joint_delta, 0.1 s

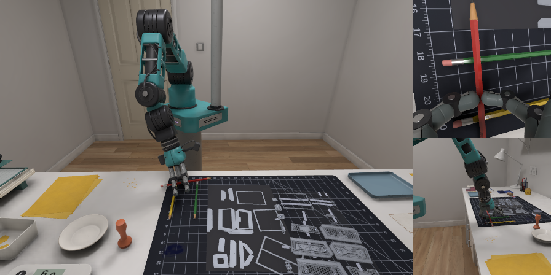R joints -39 56 104 -22 5 -1, 357 421 26, -6 43 -90, 72 64 26, 2, tips 0 -11 108, 19 80 114, 0 6 109, -19 78 115. Camera 704 866 441, -65 -64 -41, -70 71 -1

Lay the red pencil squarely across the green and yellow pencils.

R500516492493498479498t500502499i500501500m500496498r500502499
